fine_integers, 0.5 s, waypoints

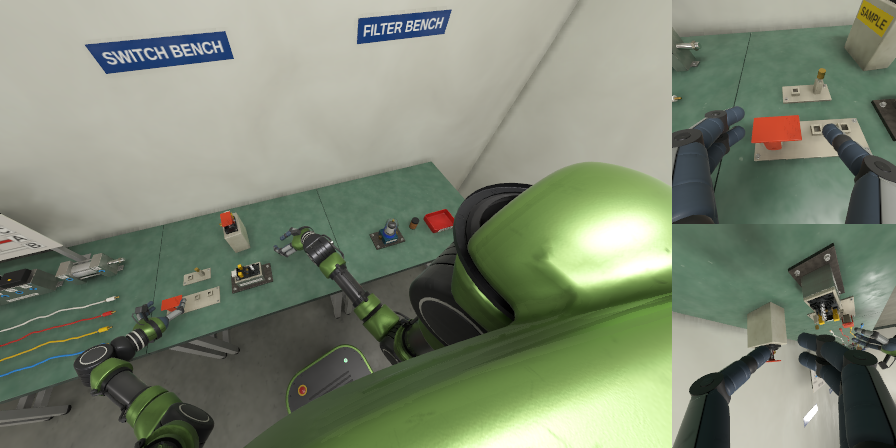R 580 -75 981, 54 61 -58, -74 67 1, 30, tips 0 -24 145, 12 23 147, -12 23 147. L 599 375 903, 80 -18 -57, -30 -95 -12, 84, tips 0 51 146, 12 -50 147, -12 -50 146. Base. Camera 95 -35 1732, 50 -29 -82, -51 -86 0
57992,-7526,98062,-9015,20379,4737,2956,0,-2363,14544,1152,2301,14680,-1151,2304,14680,59932,37495,90322,27035,-5096,14384,8395,0,5113,14566,1152,-4994,14699,-1152,-4991,14637,0,0,0

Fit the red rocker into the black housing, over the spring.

57991,-7545,98057,-9010,20373,4741,3011,0,-2375,14549,1152,2288,14686,-1152,2329,14703,62581,37880,86281,27200,-4695,14360,8430,0,5140,14564,1152,-5028,14697,-1151,-4973,14707,-6,-13,-1
